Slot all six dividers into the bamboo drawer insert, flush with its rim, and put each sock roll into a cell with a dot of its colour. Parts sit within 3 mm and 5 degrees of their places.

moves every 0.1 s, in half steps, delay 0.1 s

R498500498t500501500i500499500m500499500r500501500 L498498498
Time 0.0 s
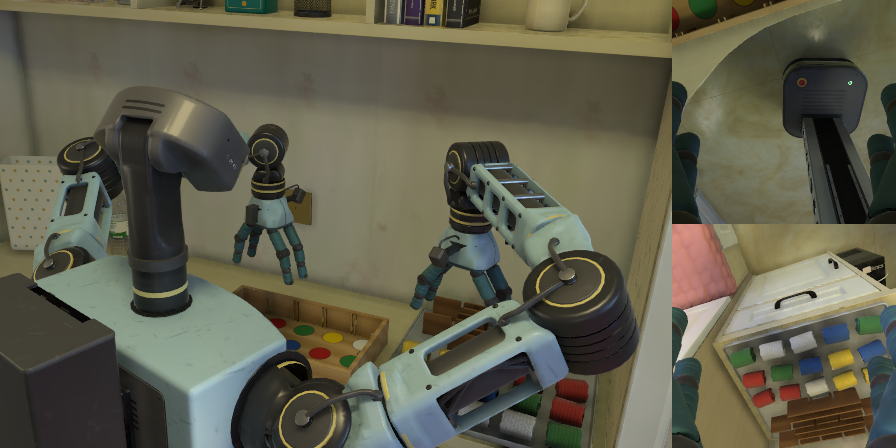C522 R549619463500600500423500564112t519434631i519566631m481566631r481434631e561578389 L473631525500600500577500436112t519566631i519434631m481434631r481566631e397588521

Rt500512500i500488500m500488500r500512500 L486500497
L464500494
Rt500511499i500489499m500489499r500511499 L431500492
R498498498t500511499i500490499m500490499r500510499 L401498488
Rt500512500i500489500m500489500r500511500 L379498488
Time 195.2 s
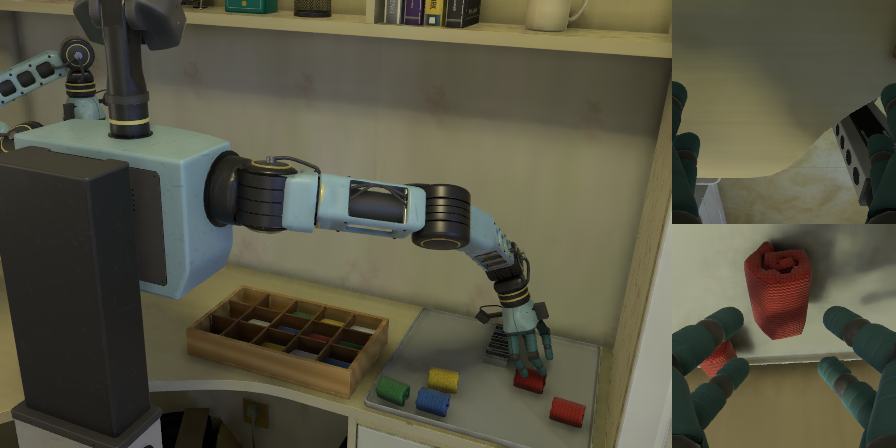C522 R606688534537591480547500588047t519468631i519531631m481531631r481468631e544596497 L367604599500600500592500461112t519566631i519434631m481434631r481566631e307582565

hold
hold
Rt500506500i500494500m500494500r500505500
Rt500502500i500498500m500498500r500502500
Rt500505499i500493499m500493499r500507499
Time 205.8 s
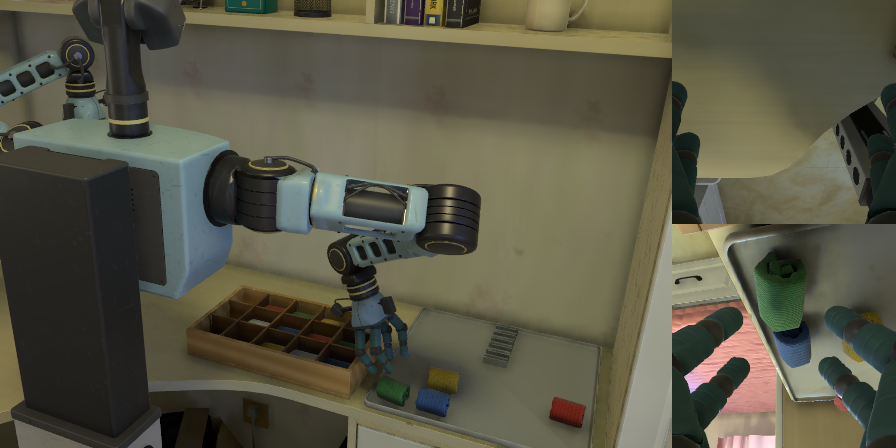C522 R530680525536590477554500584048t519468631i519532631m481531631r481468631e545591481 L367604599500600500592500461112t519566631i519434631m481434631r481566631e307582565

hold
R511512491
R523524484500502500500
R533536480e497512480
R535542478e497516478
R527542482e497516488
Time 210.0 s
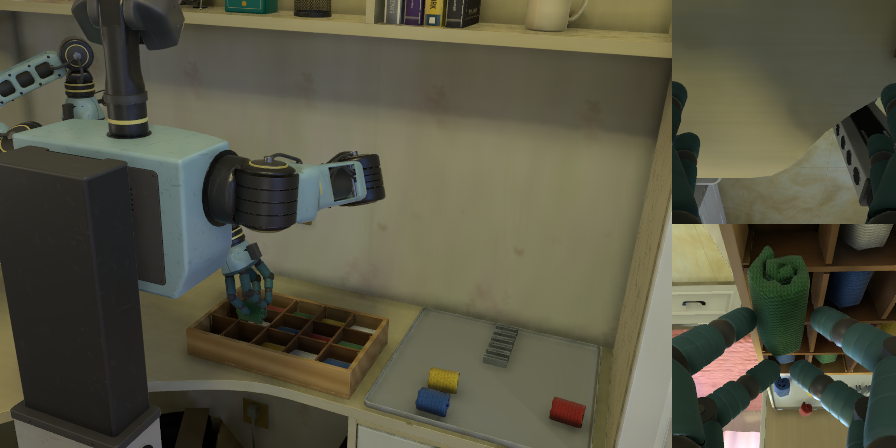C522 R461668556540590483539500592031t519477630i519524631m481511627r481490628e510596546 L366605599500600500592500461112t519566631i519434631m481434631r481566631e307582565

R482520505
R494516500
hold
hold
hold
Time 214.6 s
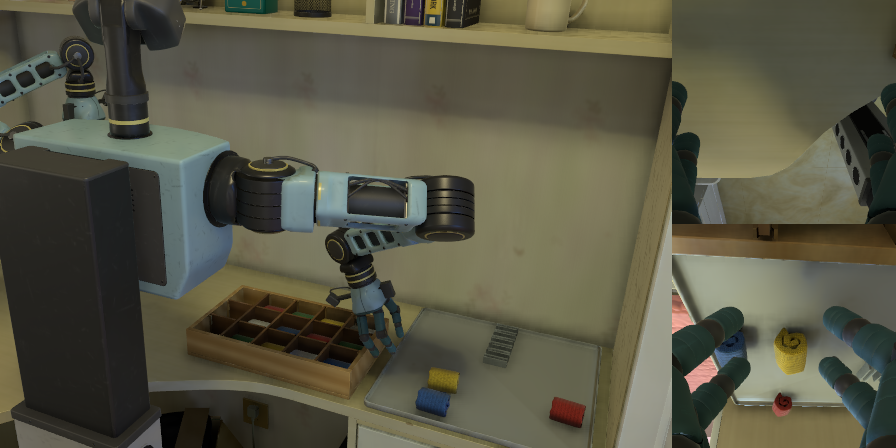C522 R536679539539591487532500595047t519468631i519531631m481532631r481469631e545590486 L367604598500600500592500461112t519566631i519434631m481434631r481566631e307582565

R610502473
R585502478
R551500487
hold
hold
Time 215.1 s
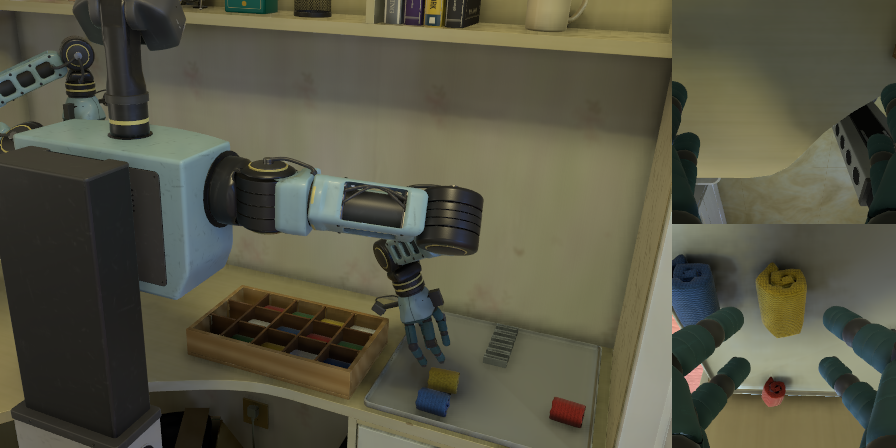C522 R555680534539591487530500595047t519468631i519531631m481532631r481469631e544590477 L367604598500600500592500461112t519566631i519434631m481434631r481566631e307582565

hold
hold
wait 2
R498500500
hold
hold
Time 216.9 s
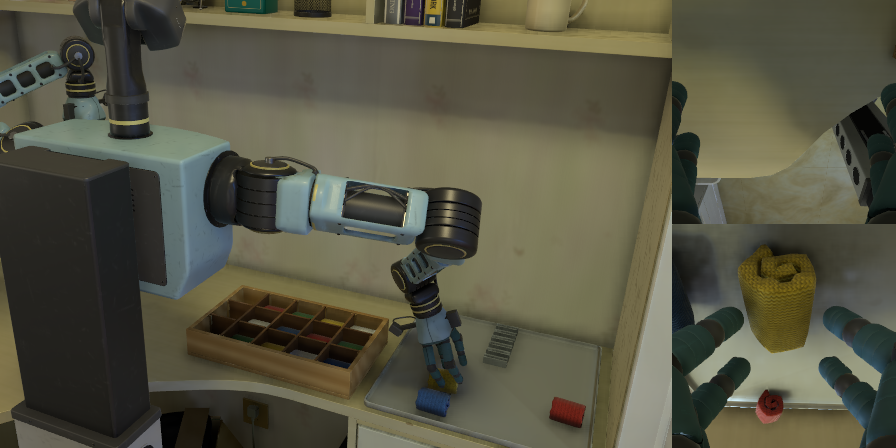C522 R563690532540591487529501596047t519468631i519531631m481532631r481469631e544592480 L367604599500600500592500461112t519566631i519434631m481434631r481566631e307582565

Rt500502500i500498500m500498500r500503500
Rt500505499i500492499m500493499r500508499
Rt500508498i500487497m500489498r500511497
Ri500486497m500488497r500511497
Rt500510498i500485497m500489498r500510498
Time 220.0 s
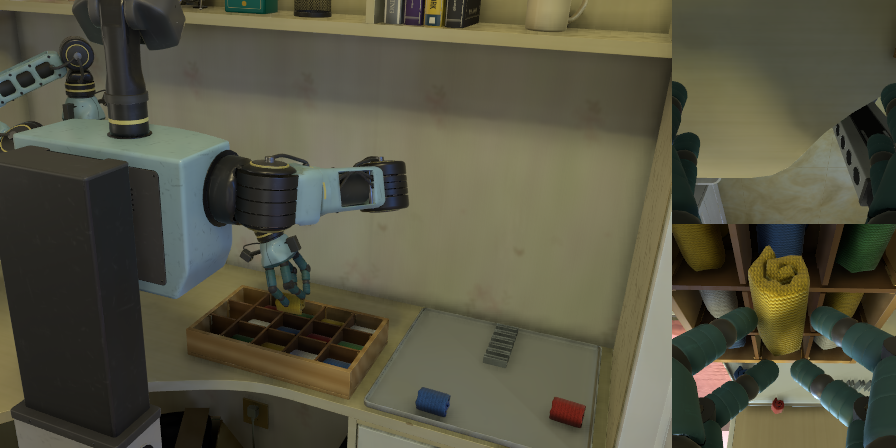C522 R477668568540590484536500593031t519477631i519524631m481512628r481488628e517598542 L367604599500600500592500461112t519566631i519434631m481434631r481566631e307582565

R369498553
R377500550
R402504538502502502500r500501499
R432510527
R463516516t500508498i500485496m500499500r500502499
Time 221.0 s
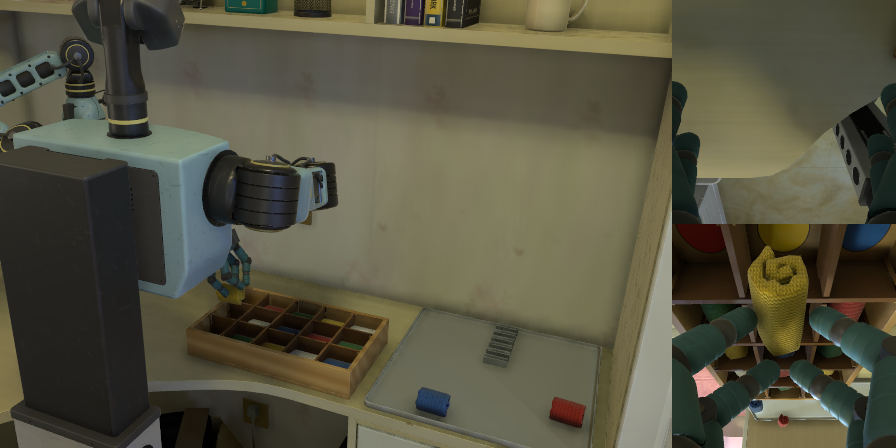C522 R448671580539591484538500592030t519477631i519523631m481511627r481490628e492602552 L366604599500600500592500461112t519566631i519434631m481434631r481566631e307582565

R502500498
hold
R504500498i500487496m500501500r500499500
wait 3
R502516496
R504534496i500486496m500499500r500501500
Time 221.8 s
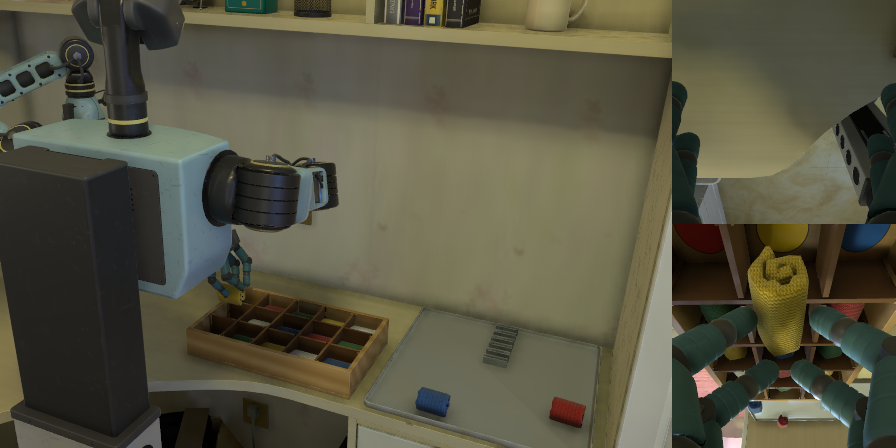C522 R449671580539591484538500592030t519477631i519523631m481512627r481489628e492603552 L366604599500600500592500461112t519566631i519434631m481434631r481566631e307582565

R504548496
R502550498500500500500
R500544498
R500534498t500506499i500489497
R502520498t500502500i500496499
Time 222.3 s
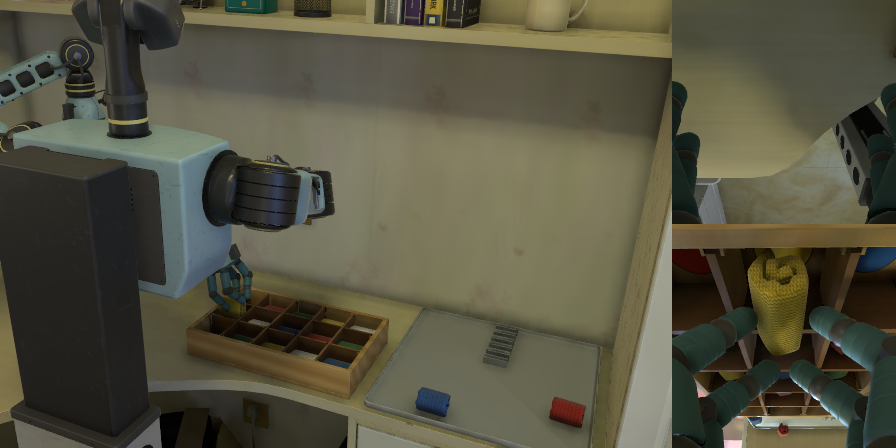C522 R449681580539590484538500592030t519477631i519523631m481511627r481490628e489607551 L366604599500600500592500461112t519566631i519434631m481434631r481566631e307582565

Rt500499500i500501500m500501500r500499500
Rt500497499i500503500m500504500r500496500
Rt500495500i500505500m500506501r500494501
Rt500494500i500506500m500512502r500487502
Rt500497500i500503500m500512503r500487503
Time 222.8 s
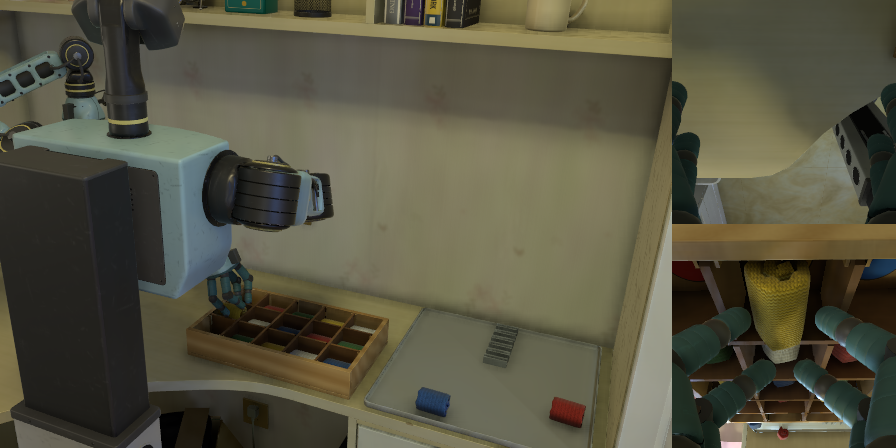C522 R449682580539591484538500592041t519471631i519528631m481517628r481483628e489608551 L367604599500600500592500461112t519566631i519434631m481434631r481566631e307582565

Rt500500501i500501500m500511502r500489502
Rt500501500r500493501
Rm500504501r500496501
hold
hold
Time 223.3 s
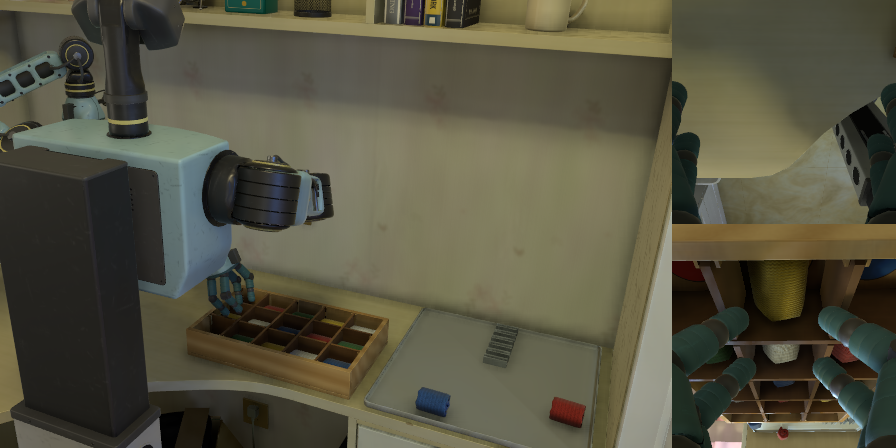C522 R449682580539591484538500592041t519472631i519528631m481528631r481472631e489608551 L366604599500600500592500461112t519566631i519434631m481434631r481566631e307582565

R509478491t500497500i500504500m500503500r500496500
R523462482m500503500r500497500e534476500
R556462462500502500500i500503500e569472489
R588476442i500501500e595476476
R612492429e614482459
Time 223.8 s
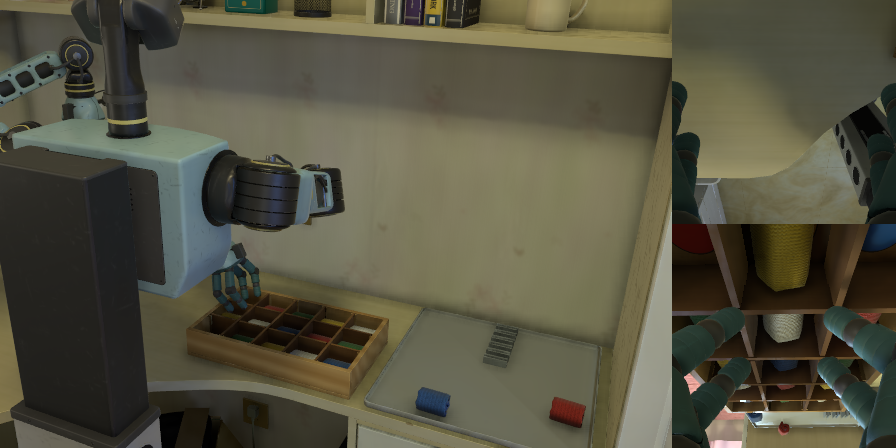C522 R456677576539591484539499592047t519469631i519532631m481531631r481469631e499604549 L366605599500600500592500461112t519566631i519434631m481434631r481566631e307582565

R621500420498502500500e617486444
R623502418e614482434
R623502418498504498500e609478425
R623504418
R623504418
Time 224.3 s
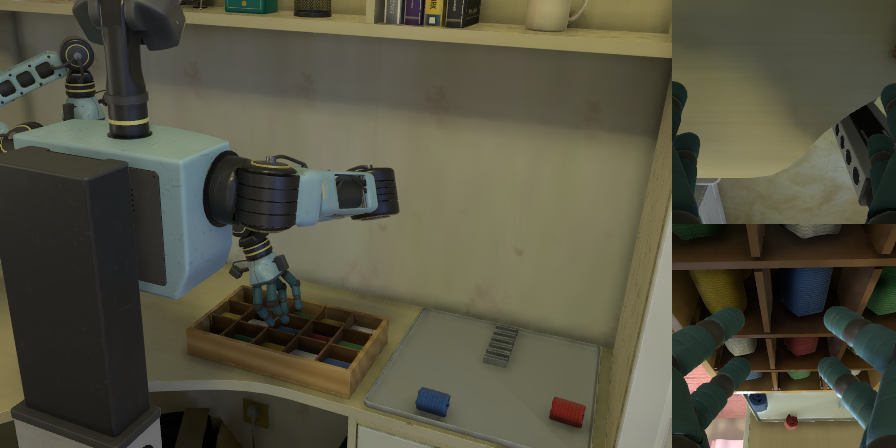C522 R481677560539591484540499592047t519469631i519532631m481531631r481469631e523600535 L367604599500600500592500461112t519566631i519434631m481434631r481566631e307582565

R623504416
R625504416498502500500
R625504418e570470377
R623504418e560468370
R621504418500504498500
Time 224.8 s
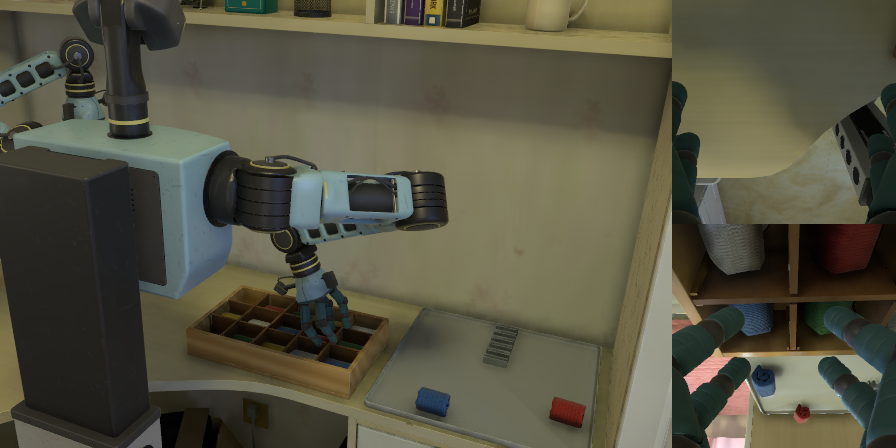C522 R507678543538591483541500591047t519469631i519532631m481531631r481469631e541594510 L367604599500600500592500461112t519566631i519434631m481434631r481566631e307582565

R621504418
R621504418
R623504418
R623504418498502498500
R619504420
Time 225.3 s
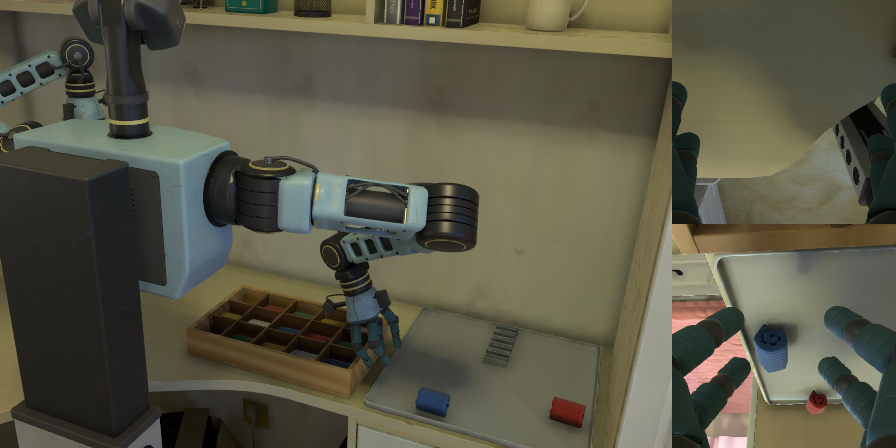C522 R530679528538591483542500591047t519469631i519532631m481531631r481469631e545591485 L367604598500600500592500461112t519566631i519434631m481434631r481566631e307582565

R602504431
R579502447
R548500467
hold
R508500493
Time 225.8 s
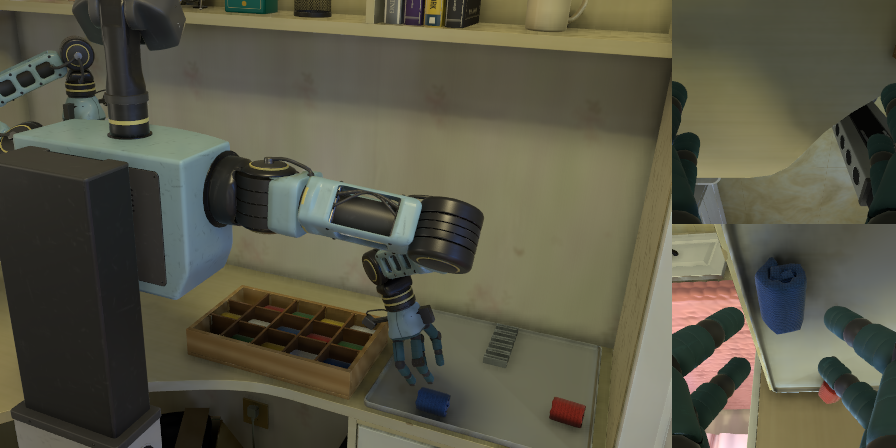C522 R548680517538591482543500590047t519469631i519532631m481531631r481469631e541590464 L367604598500600500592500461112t519566631i519434631m481434631r481566631e307582565

hold
hold
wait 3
R496498500
hold
hold
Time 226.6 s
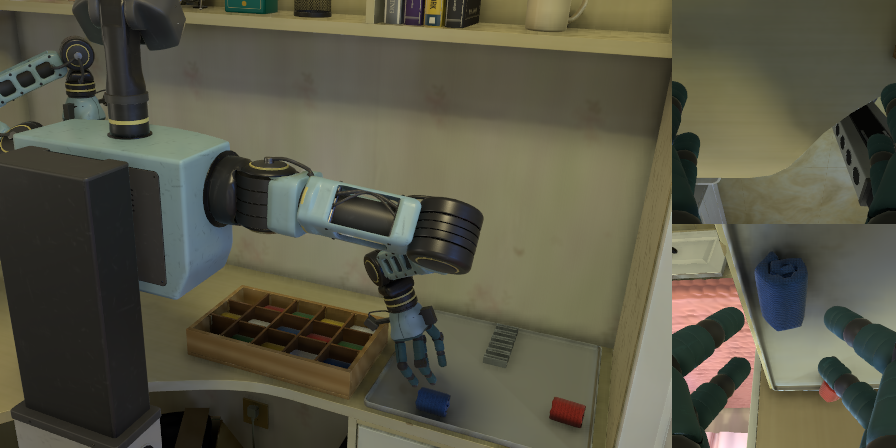C522 R548680516539590481543500590047t519469631i519532631m481531631r481469631e541589463 L367604598500600500592500461112t519566631i519434631m481434631r481566631e307582565

hold
hold
R512510493
R525524488502498500500
R535538484
R537544482502496502500
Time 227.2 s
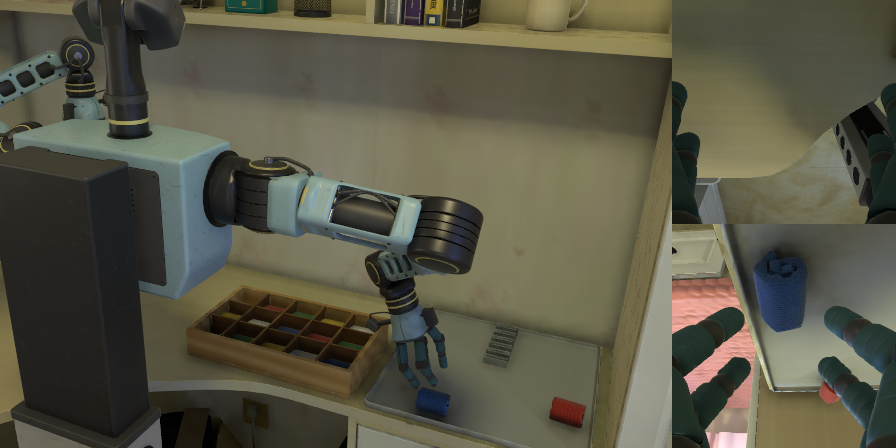C522 R550682515539590482542500591047t519469631i519532631m481531631r481469631e541590463 L367604599500600500592500461112t519566631i519434631m481434631r481566631e307582565

R529542486
R519538489500498500500
R510524495
R502512498
hold
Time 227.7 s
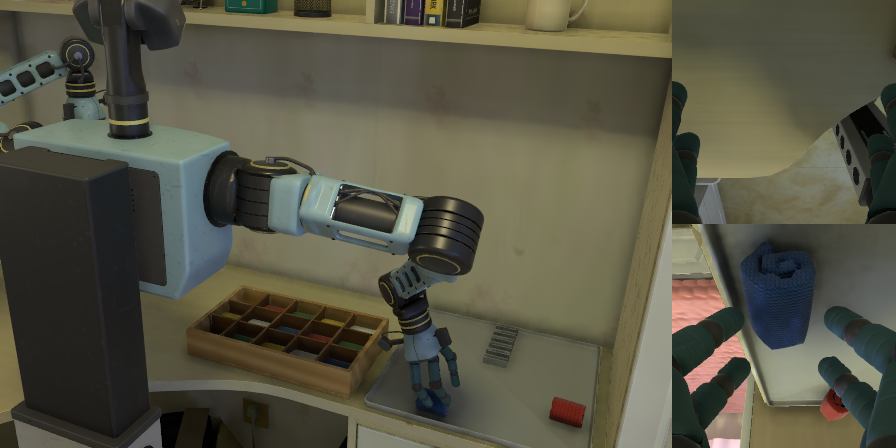C522 R555690513539591483541500591047t519469631i519532631m481531631r481469631e541590465 L367604599500600500592500461112t519566631i519434631m481434631r481566631e307582565

Rt500506500i500494500m500495500r500506500
Rt500501500i500498500m500498500r500502500
Rt500504499i500493499m500493499r500507499
Rt500507499i500488498m500489498r500511498
Rt500508498i500486497m500488497r500512497
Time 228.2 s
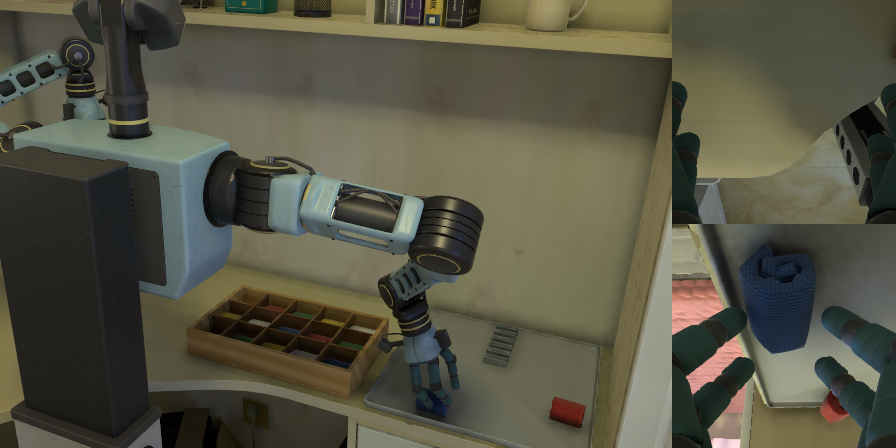C522 R555690513539591483541500591042t519471631i519529631m481526630r481474631e541590465 L367604598500600500592500461112t519566631i519434631m481434631r481566631e307582565

Rt500510498i500485497m500490498r500511497
Rt500511498m500493498
hold
Ri500485497
hold
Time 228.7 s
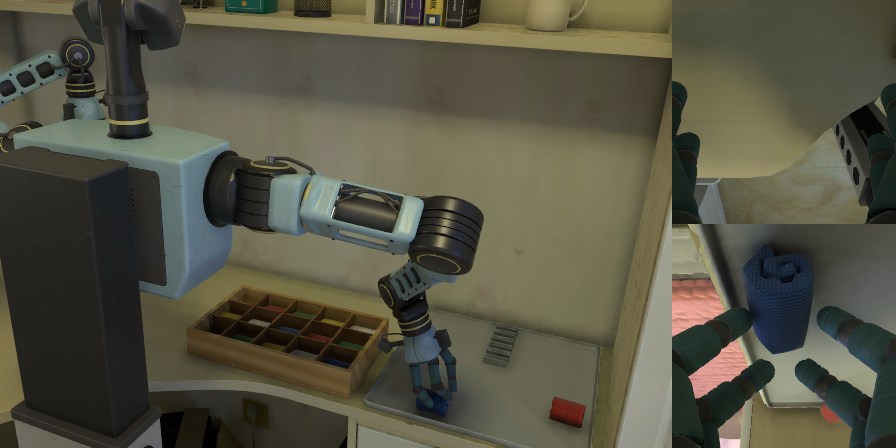C522 R555690513539591483541500591036t519475630i519527631m481514627r481486627e541590465 L367604598500600500592500461112t519566631i519434631m481434631r481566631e307582565

hold
R500476498
R500450498
R500414498
R494392502
R470398524
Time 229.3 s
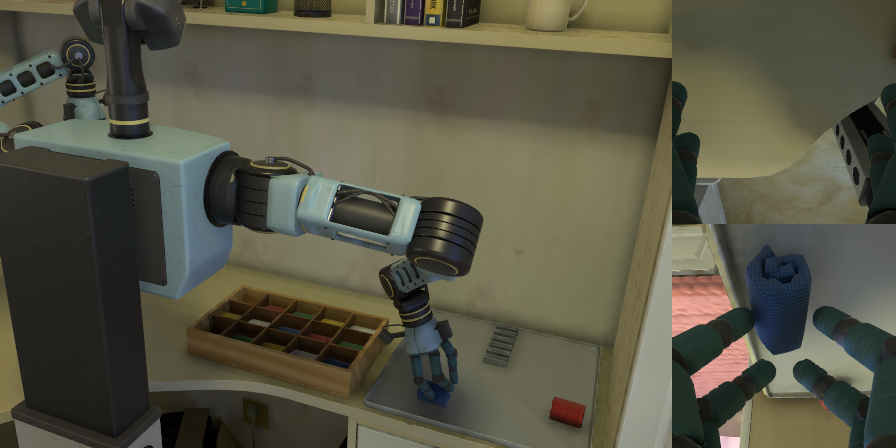C522 R555681513539591483541500591033t519475630i519525631m481514627r481487627e538589458 L367604599500600500592500461112t519566631i519434631m481434631r481566631e307582565

R441422548
R414454570
R401476583
R395490587
R391496587
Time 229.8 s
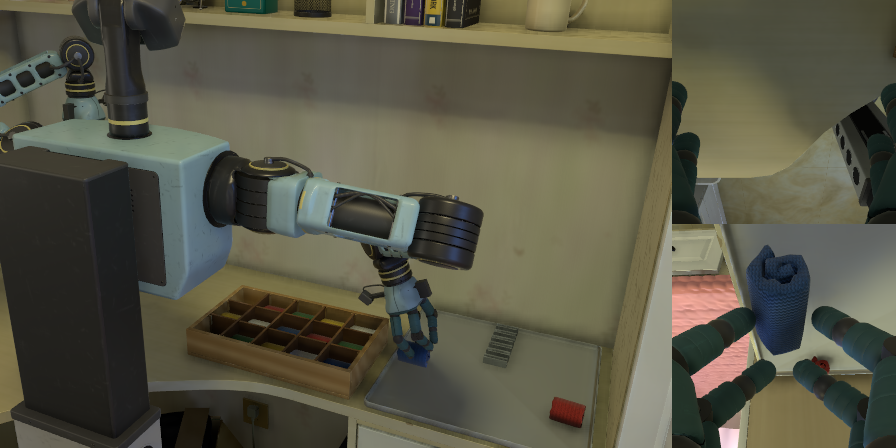C522 R541668525539590483541500591032t519476630i519524631m481514627r481487627e543589471 L367604599500600500592500461112t519566631i519434631m481434631r481566631e307582565

R391498587500498502500
R391498587
R391498587
R391498587e472516648
R391498587e459516643
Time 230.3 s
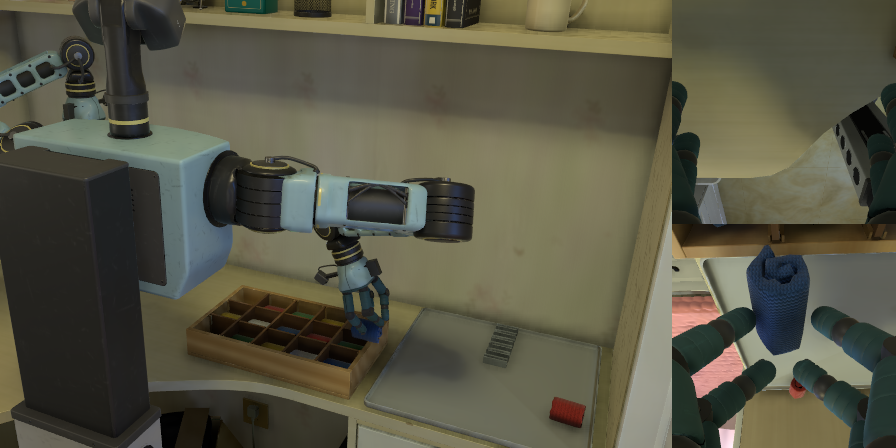C522 R519668544539590483540500591032t519476630i519524631m481514627r481487627e543593502 L367604599500600500592500461112t519566631i519434631m481434631r481566631e307582565

R392496589t500509498i500486496m500497500r500503500e449514636
R391496587e436516628
R391496587502498500500
R391498587
R391498587502498502500
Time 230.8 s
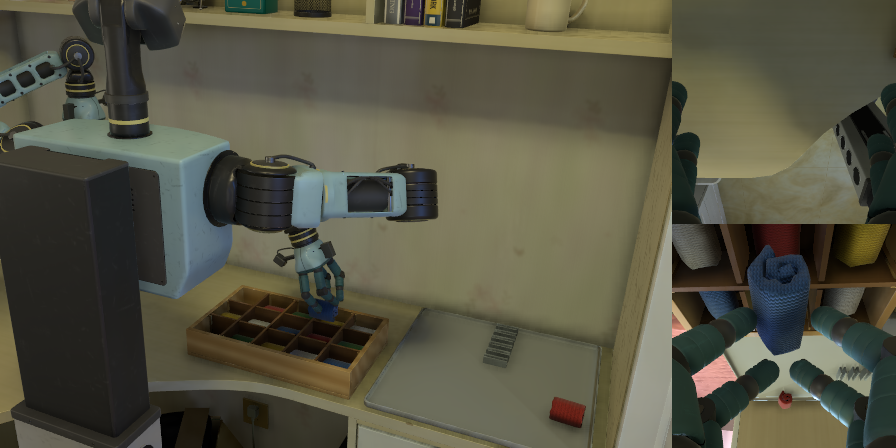C522 R499668561539590482540500592031t519477630i519524631m481511627r481489627e533595524 L367604599500600500592500461112t519566631i519434631m481434631r481566631e307582565

R393498587
R393496587502498502500
R393496587e391506575
R395498587
R399498585
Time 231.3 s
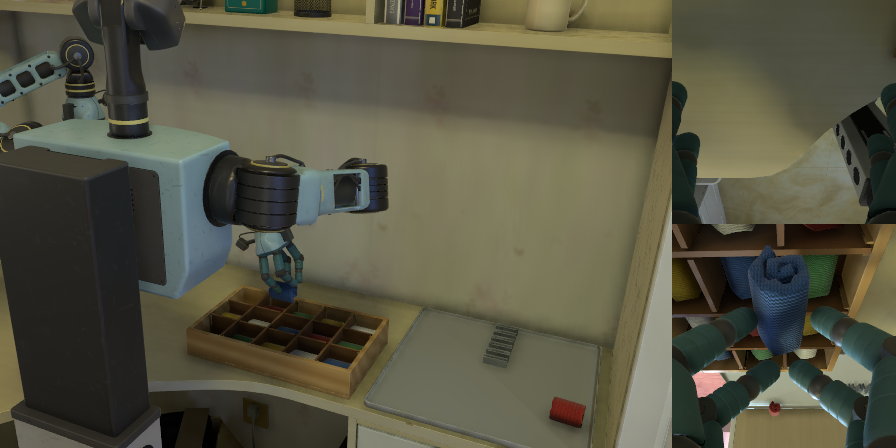C522 R473667582539590483540501592031t519477630i519524631m481511627r481490627e508599547 L367604599500600500592500461112t519566631i519434631m481434631r481566631e307582565

R405498578502498502500
R426504561
R451510543
R473516524
R491520513
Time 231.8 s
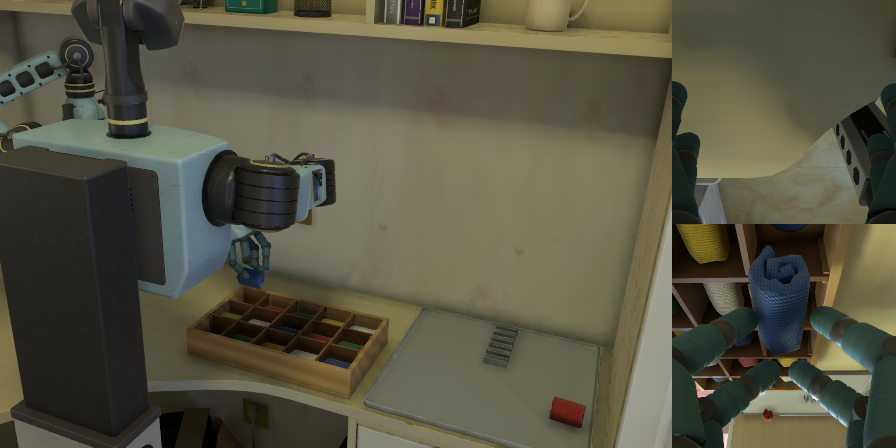C522 R456668596539590483539501592031t519477630i519524631m481511627r481490627e488601553 L366605599500600500592500461112t519566631i519434631m481434631r481566631e307582565

hold
R502508500
hold
hold
hold
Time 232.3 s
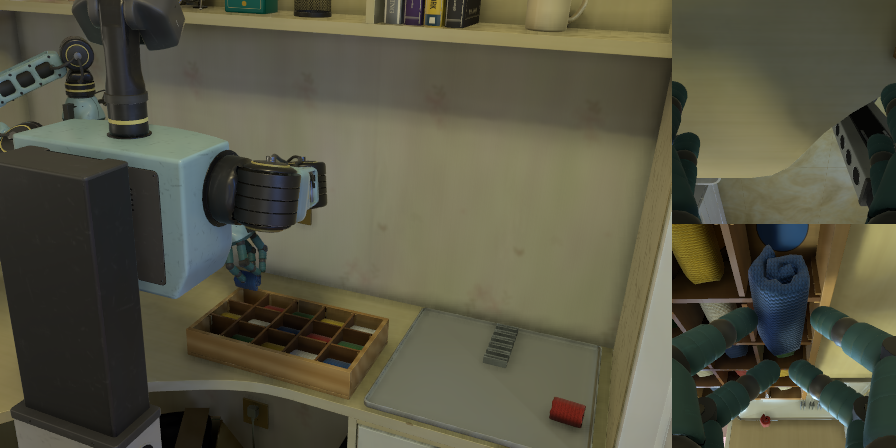C522 R456670597539591484539500592031t519477630i519524631m481511627r481490627e487602553 L366604599500600500592500461112t519566631i519434631m481434631r481566631e307582565

hold
hold
hold
R504498496
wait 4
R500516498
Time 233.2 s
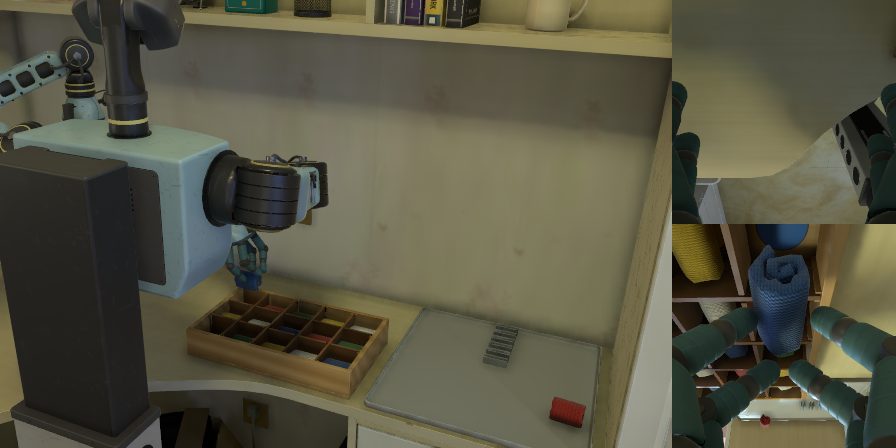C522 R456670597539591484539500592031t519477630i519524631m481511627r481490627e487602553 L367604599500600500592500461112t519566631i519434631m481434631r481566631e307582565

R500534496
R500548496
R500552496
R500546496
R500536496t500506499i500489497
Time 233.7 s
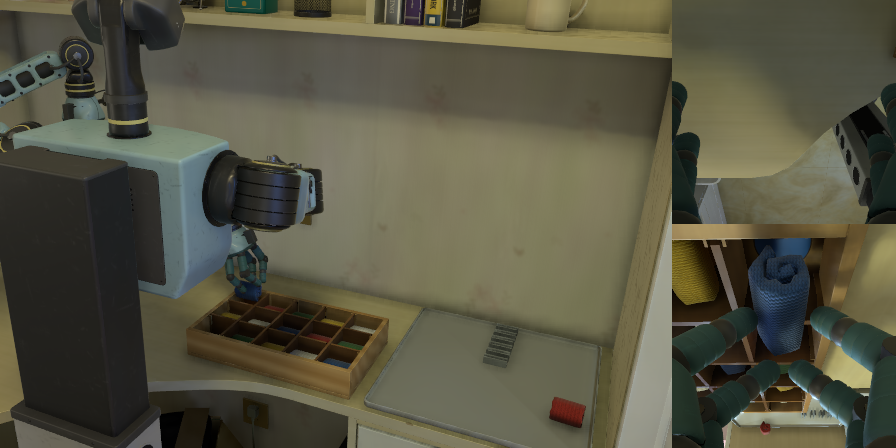C522 R456679597539591483539500592031t519477630i519524631m481511627r481490627e484607552 L366604599500600500592500461112t519566631i519434631m481434631r481566631e307582565

R502522498t500502500i500496499
R502510498t500499500i500501500m500501500r500499500
Rt500497500i500503500m500503500r500497500
Rt500495500i500505500m500506501r500494501
Rt500494500i500505500m500513502r500487502
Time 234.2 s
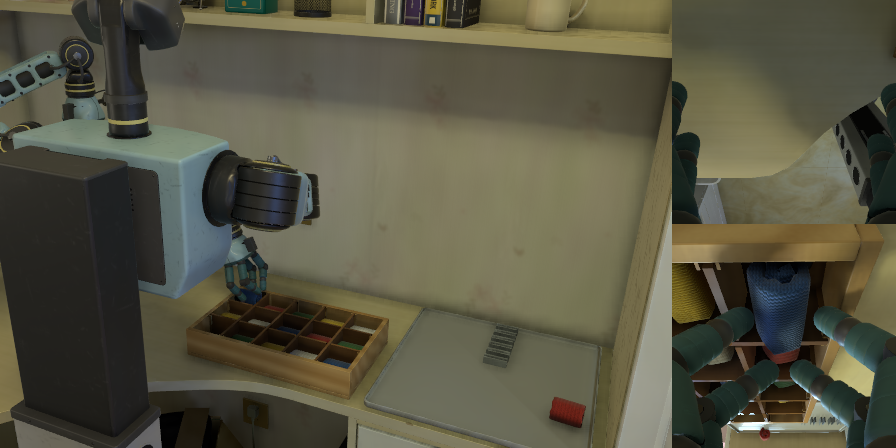C522 R456682597539591484539500592038t519473631i519527631m481513627r481487628e483608552 L367604599500600500592500461112t519566631i519434631m481434631r481566631e307582565

Rt500497500i500503500m500513503r500486503
Rt500499500m500511502r500489502
Rm500507502r500493502
Rr500496501
Rt500500501
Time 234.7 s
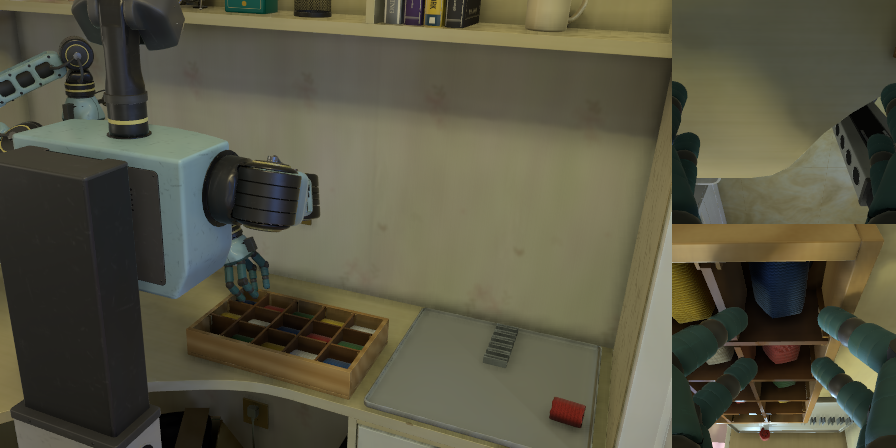C522 R456682597539591484539500592041t519471631i519528631m481528631r481472631e483608552 L366604599500600500592500461112t519566631i519434631m481434631r481566631e307582565

hold
Ri500502500m500501500r500499500
Rt500499500
Ri500502500
R498490498t500513500i500489500m500488500r500512500
R494474500t500512500e498482504
R492468501505500508500t500512500i500488500m500488500r500512500
R494474500509500519500i500495500m500495500r500505500
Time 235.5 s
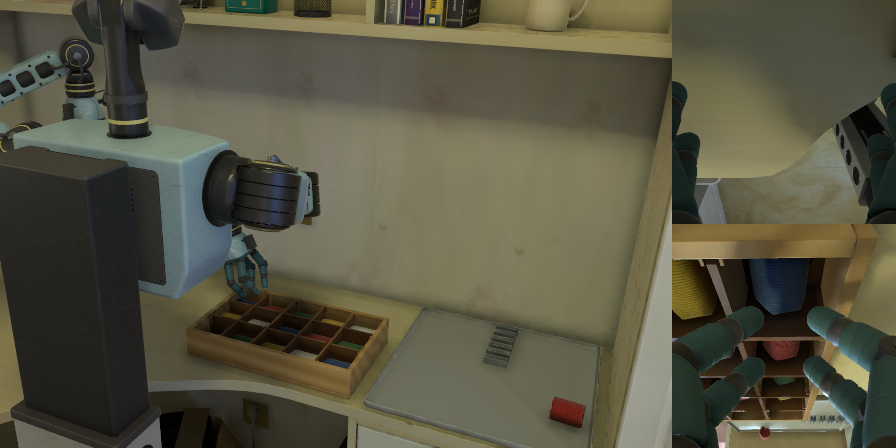C522 R455679598538591484539500592020t519483631i519519631m481518631r481482631e484606552 L366604599500600500592500461112t519566631i519434631m481434631r481566631e307582565

R494486498512500531500t500501500m500499500r500501500
R496492500516500537500t500504498i500495498m500494498r500506498
R494496500517502539500t500501500i500498500m500498500r500502500
R494498500517502539500
R492500501514502535500i500500501
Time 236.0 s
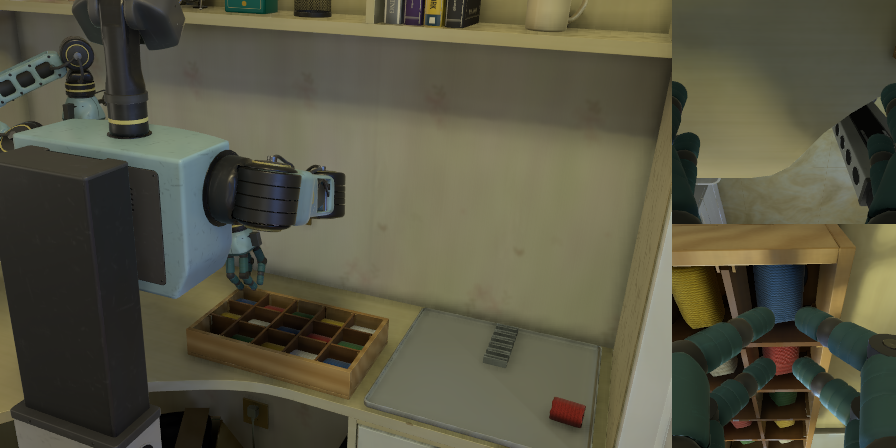C522 R453678598515599494539499592012t519486631i519515631m481514631r481486631e498606549 L367604599500600500592500461112t519566631i519434631m481434631r481566631e307582565

R494500500512500529500t500499500
R496502498507500522500
R498500498505500512500
R500500498
hold
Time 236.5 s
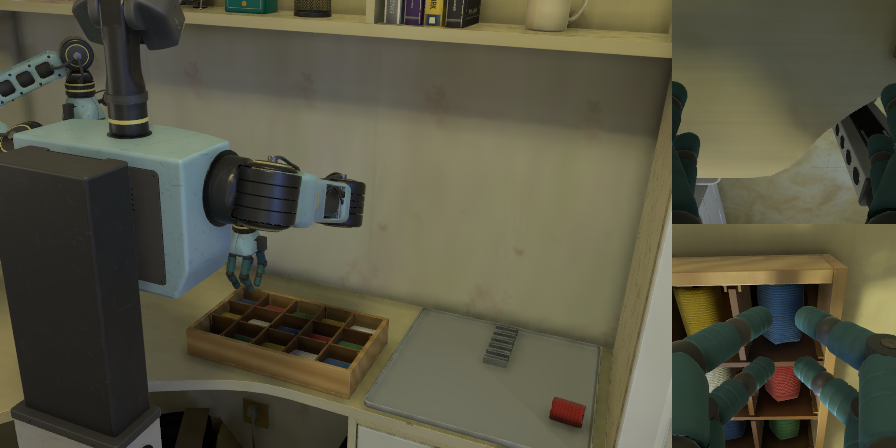C522 R452678599500600500540500592013t519485631i519514631m481514631r481486631e505608546 L367604599500600500592500461112t519566631i519434631m481434631r481566631e307582565

hold
R502516498
R502532498e492508501
R502542498
R502542498
R502534498
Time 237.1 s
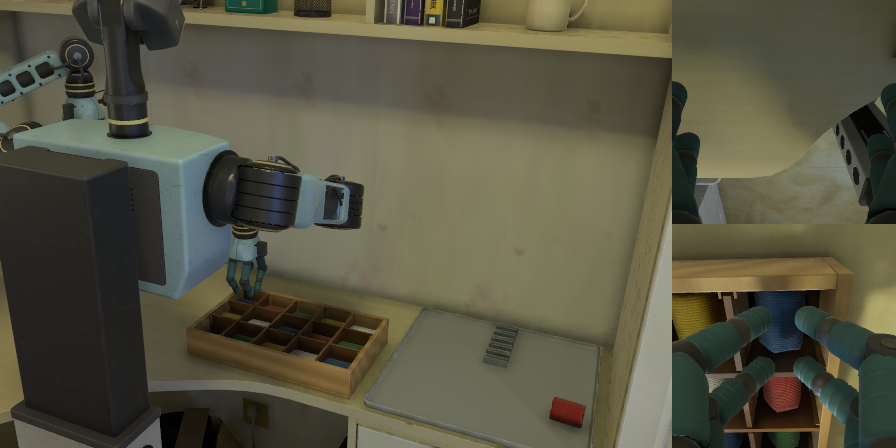C522 R452683599500600500540500592013t519485631i519514631m481514631r481486631e503610545 L367604599500600500592500461112t519566631i519434631m481434631r481566631e307582565

R502526498
R504514496
R504506494
R506502494
R506502494500498500500
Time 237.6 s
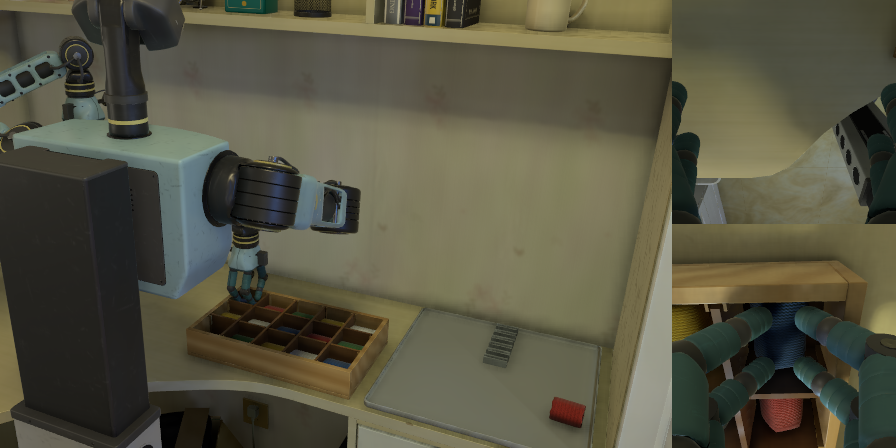C522 R452687599500600500540500592013t519485631i519515631m481514631r481486631e503611545 L366604599500600500592500461112t519566631i519434631m481434631r481566631e307582565

hold
R506500496500498500500
hold
R504498496
R502496496
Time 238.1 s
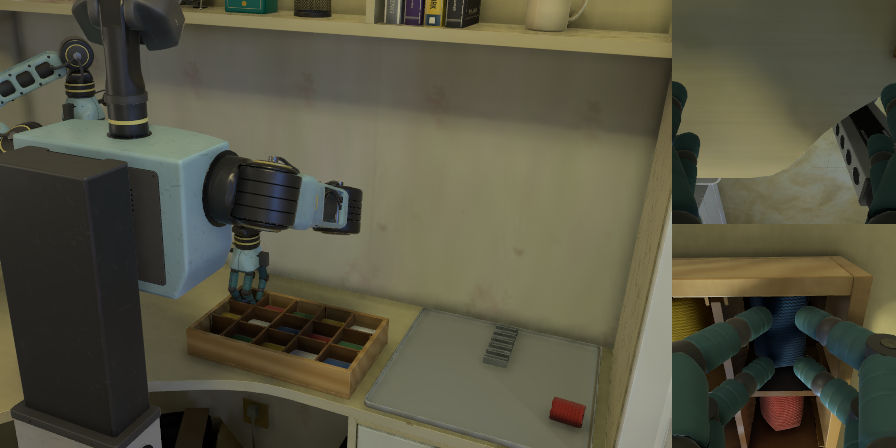C522 R453687598500600500538500592013t519485631i519515631m481514631r481486631e504611545 L366604599500600500592500461112t519566631i519434631m481434631r481566631e307582565

R502492498t500501500
R502490498
R500488498
R500490496t500499500
Rt500499500
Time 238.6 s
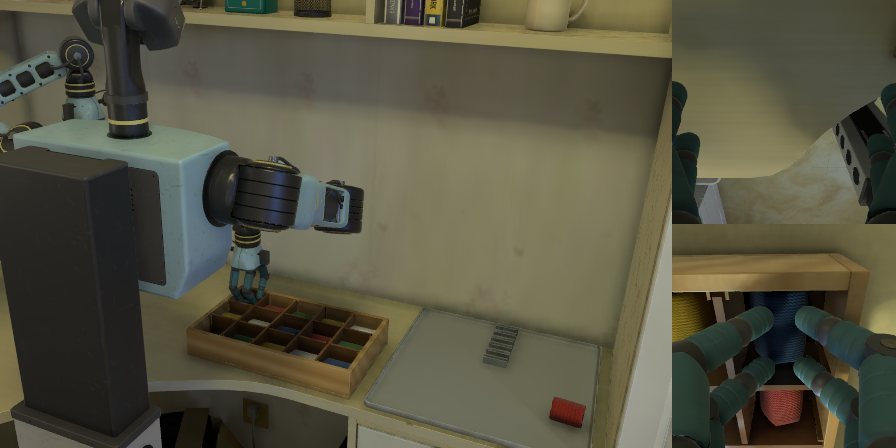C522 R453686598500600500539500592012t519486631i519515631m481514631r481486631e504611545 L367604599500600500592500461112t519566631i519434631m481434631r481566631e307582565

hold
hold
R502476498
R508454493t500494500i500506500m500506500r500494500
R537446478500500498500t500483500i500517500m500517500r500483500
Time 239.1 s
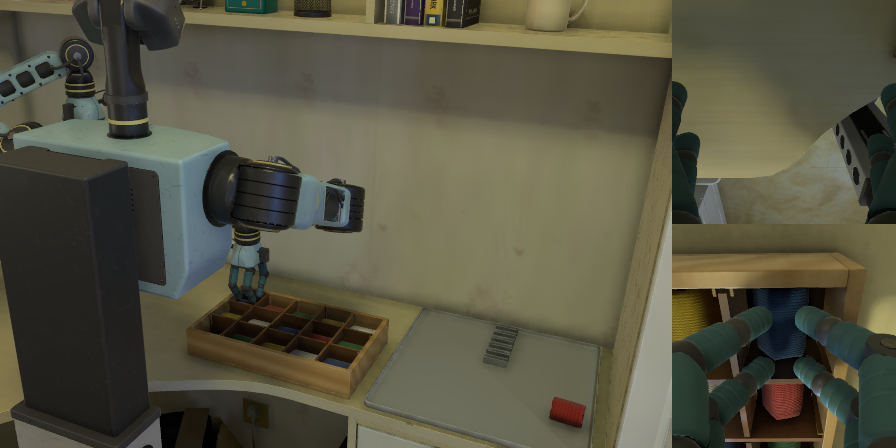C522 R453682598500600500538500592015t519484631i519516631m481515631r481485631e505610545 L366604599500600500592500461112t519566631i519434631m481434631r481566631e307582565

R569452459498500496500e568468471
R599470443496502494500
R616486436495502492500
R622498432495502490500
R624502430495502490500r500499500
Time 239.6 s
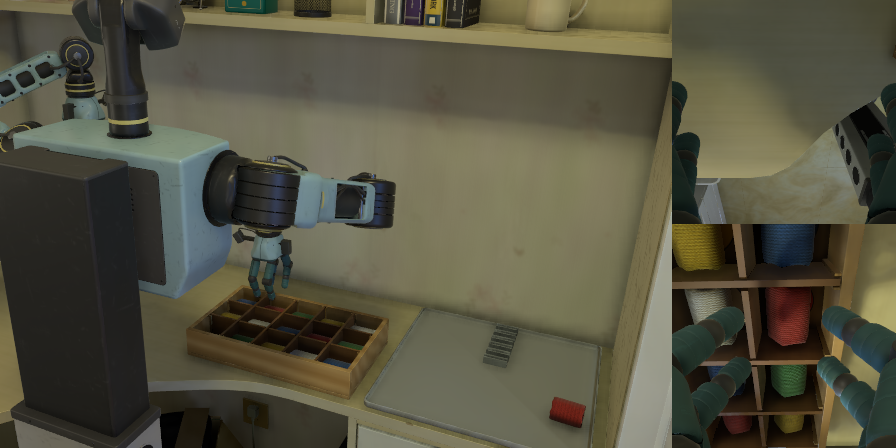C522 R472676588504600499539499592047t519468631i519531631m481531631r481469631e522605535 L367604599500600500592500461112t519566631i519434631m481434631r481566631e307582565

R624504430493502490500
R624504430493502490500e567480419
R624504430493502490500e561474418
R626502430495502490500
R626504430495502490500
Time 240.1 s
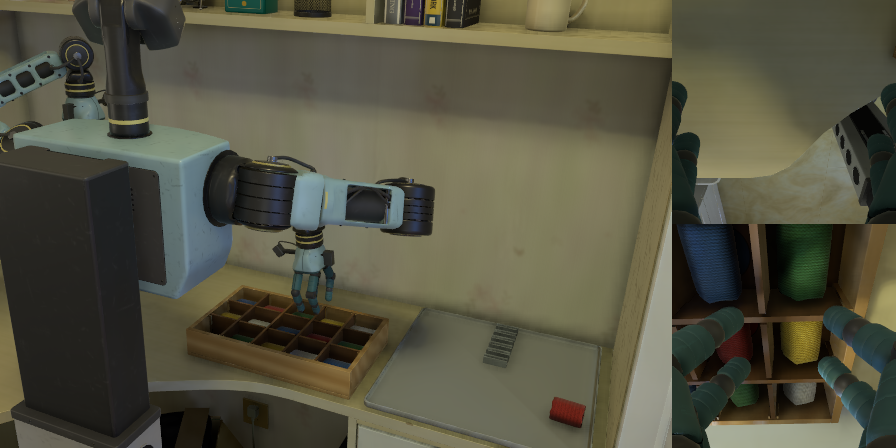C522 R498677574511599496540500592047t519468631i519531631m481531631r481469631e536600517 L367604599500600500592500461112t519566631i519434631m481434631r481566631e307582564

R624502430495502490500
R624502430493502490500
R622502430493502490500
R622504430493502490500
R622504432495502490500
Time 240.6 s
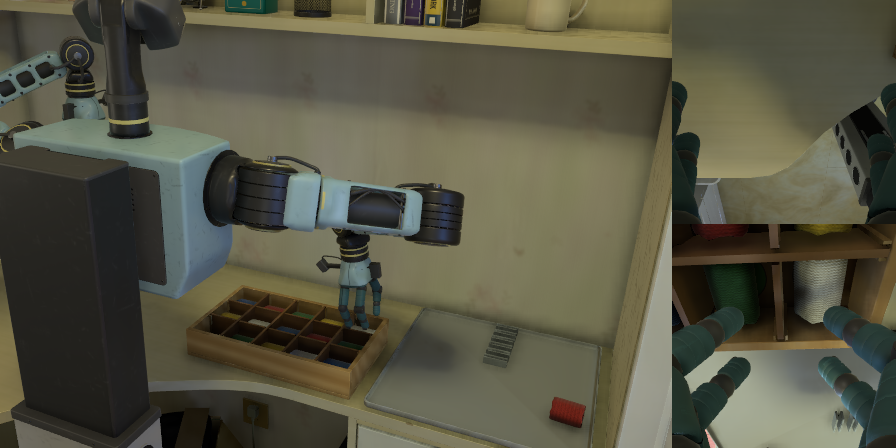C522 R524678559517598492541500591047t519468631i519531631m481531631r481469631e543597498 L367604599500600500592500461112t519566631i519434631m481434631r481566631e307582565

R622502432495502488500
R622502432495502488500
R622502432495502490500
R622502432495502490500
R622502432495502490500
